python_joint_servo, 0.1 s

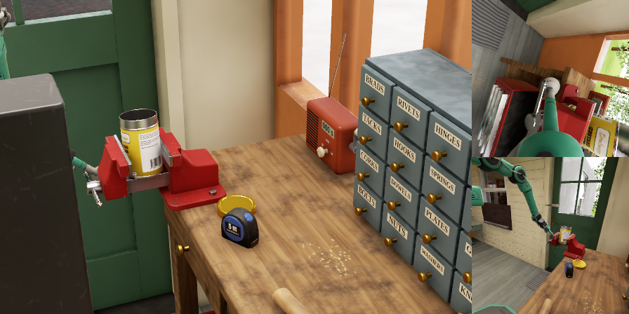R joints 9 81 9 65 84 -38 48, 610 -259 893, 29 -66 -69, 38 -58 72, 40. Torso joints 923. Camera -845 -48 1706, 83 -30 -47, -35 -94 -2
arm.servo_j([0.165, 1.417, 0.155, 1.136, 1.464, -0.656, 0.839])
arm.gripper.move(0.040)
torso.move(0.923)

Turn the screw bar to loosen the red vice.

arm.servo_j([0.167, 1.418, 0.160, 1.135, 1.451, -0.654, 0.851])
